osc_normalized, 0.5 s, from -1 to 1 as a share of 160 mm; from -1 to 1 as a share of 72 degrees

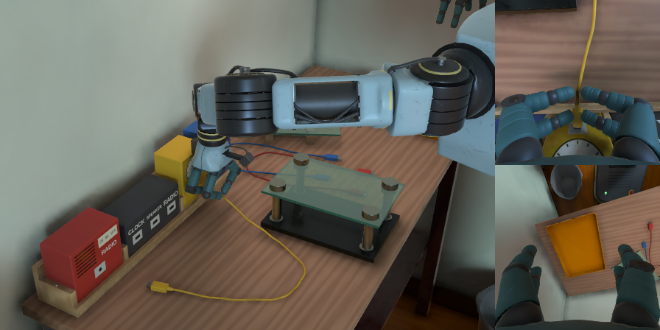R 362 -393 1078, 0 0 -100, 0 100 0, 112, tips 19 -66 131, 19 66 131, -19 66 131, -19 -66 131. L 496 288 817, -2 1 -100, -23 97 1, 6, tips 19 12 109, 19 -11 109, -19 -12 109, -19 12 109. Base. Camera -352 1058 1599, 60 -61 -52, -71 -70 1

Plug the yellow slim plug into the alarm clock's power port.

[0.000, 0.000, 0.000, 0.000, 0.000, 0.000, -1.00, 0.000, 0.000, 0.000, 0.000, 0.000, 0.000, 0.000, 0.000, 0.000, 0.000, 0.000, 0.000, 0.040, 0.009, -0.003, 0.000, 0.000, 0.000, 0.88, 0.000, 0.000, 0.000, 0.000, 0.000, 0.000, 0.000, 0.006, 0.000, 0.000, -0.006, -0.003, 0.000, 0.000, 0.000]
